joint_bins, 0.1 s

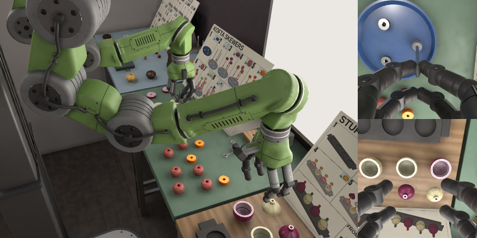R joints 29 -22 69 66 120 148 1, 414 -380 203, 0 0 -100, 0 100 0, 56, tips 18 -36 147, 18 36 147, -18 36 147, -18 -36 147. L joints -10 -26 64 66 135 129 -45, 440 133 133, 1 -1 -100, 99 -14 1, 0, tips 19 8 147, 18 -8 147, -18 -5 145, -18 6 145. Torso joints 847. Base. Camera 11 -794 795, 33 73 -59, 91 -42 -1

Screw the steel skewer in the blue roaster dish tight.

128 128 128 128 128 128 128 113 128 128 128 128 128 128 128 128 128 128 128 128 129 123 134 126 130 125 88 1 128 128 128 128 128 128 128 128 128 128 128 128 128 128 128 128
